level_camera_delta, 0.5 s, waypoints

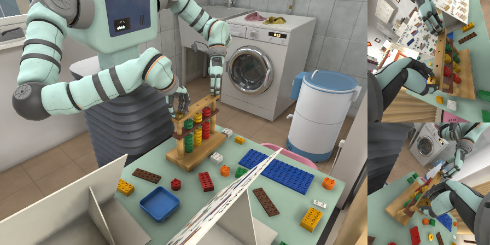R -28 390 642, 0 100 -1, 63 1 78, 19, tips 14 24 104, 20 55 104, 5 56 105. L 96 390 787, 0 100 0, -2 0 100, 19, tips 13 -23 104, 20 -54 105, 5 -55 106. Base. Camera 1320, -1 55 83, 100 3 0

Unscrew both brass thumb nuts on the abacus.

R501500499501377500485t500515495i499494498m500492497 L501501499500377500485t501484495i499507498m500509496 B500500500
